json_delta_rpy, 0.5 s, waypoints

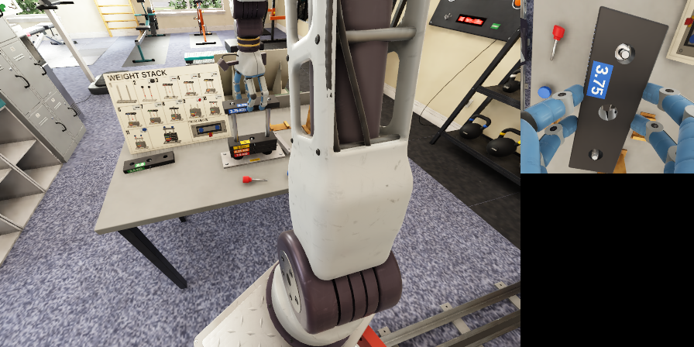R 774 -232 1033, 2 -1 -100, 99 -17 2, 54, tips 19 -29 146, 18 41 147, -18 31 146, -18 -39 146. Base. Head -41 46. Camera 292 138 1328, 53 -45 -72, -65 -76 0

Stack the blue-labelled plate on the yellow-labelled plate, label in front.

{"arm": {"position": {"x": -1.0, "y": 0.4, "z": -66.3}, "grip": 0.31, "thumb": {"thumb_x": -0.2, "thumb_y": 30.1, "thumb_z": -12.7}, "index": {"index_x": 1.0, "index_y": -45.0, "index_z": -15.0}, "middle": {"middle_x": 1.0, "middle_y": -44.0, "middle_z": -20.1}, "ring": {"ring_x": 1.0, "ring_y": 44.0, "ring_z": -16.0}}, "base": {"forward": 0.0, "left": -0.1, "turn_left": 0.0}}
